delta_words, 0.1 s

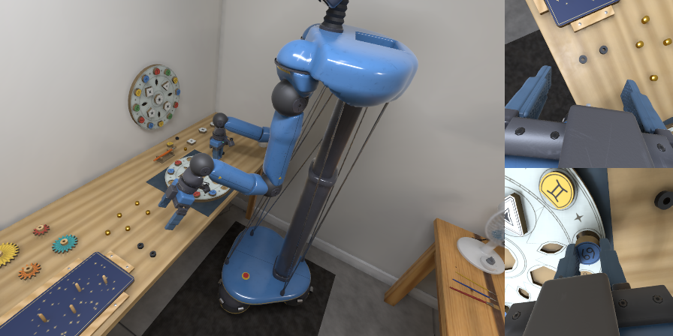R -66 827 1137, 0 100 0, 48 -1 88, 29. L -188 693 587, -47 85 -24, -45 0 89, 94. Base. Camera 880, 9 61 79, 99 -15 0

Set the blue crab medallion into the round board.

R down 3 close 12 L right 0 B500500500
